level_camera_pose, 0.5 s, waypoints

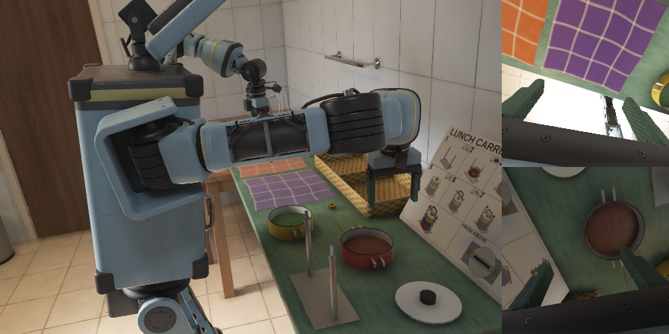R 298 462 888, -1 100 0, -100 -1 -7, 94. L -9 391 1364, 0 100 0, 29 0 -96, 110. Base. Camera 1482, -4 36 93, 99 11 0
R574616472499600500400499493094 L498598591500600500529500404110 B500500500

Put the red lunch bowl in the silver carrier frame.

R575632472500600500400500492034 L498598591502600500529500404110
